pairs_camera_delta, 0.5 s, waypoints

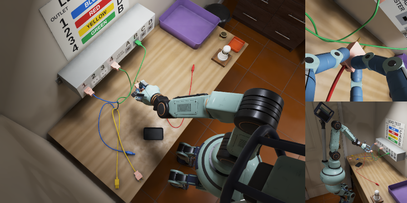R -56 -68 1047, -48 -39 79, 65 -76 2, 10, tips 0 -19 147, 1 0 138, -16 10 146. Base. Camera 1978, 4 -39 -92

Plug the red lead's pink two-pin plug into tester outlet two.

position x=-116 y=+28 z=-32 rotation rx=+2.1 ry=-7.4 rz=-12.9 grip=-10 thumb thumb_x=+1 thumb_y=+15 thumb_z=-7 index index_x=+0 index_y=+0 index_z=+0 middle middle_x=+12 middle_y=-19 middle_z=-10 | base forward=+0 left=+0 turn_left=+0.0
